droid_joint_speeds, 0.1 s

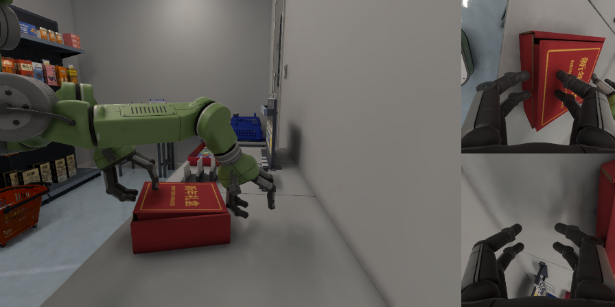R joints -16 37 21 33 24 -70 -133, 749 14 821, 48 21 -85, -87 27 -42, 53, tips 18 -34 147, 18 35 147, -18 34 147, -18 -34 147. L joints -28 -32 54 94 21 -111 -114, 461 65 848, 47 4 -88, 88 7 47, 42, tips 19 37 147, 18 -21 142, -18 -21 142, -18 37 146. Torso joints 672. Base. Camera 609 -551 1083, 12 97 -23, 99 -13 1

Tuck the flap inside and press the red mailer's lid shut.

[0.01, -0.03, 0.02, 0.02, 0.01, -0.01, 0.00, 0.58, 0.000, 0.000, 0.000, 0.000, 0.000, 0.000, 0.000, 0.000, 0.000, 0.000, 0.000, 0.000, 0.00, 0.00, 0.00, 0.00, 0.00, 0.00, 0.00, 0.55, 0.000, 0.000, 0.000, 0.000, -0.019, 0.008, 0.000, -0.019, 0.008, 0.000, -0.016, 0.000, 0.000, -0.003, 0.001, 0.00]
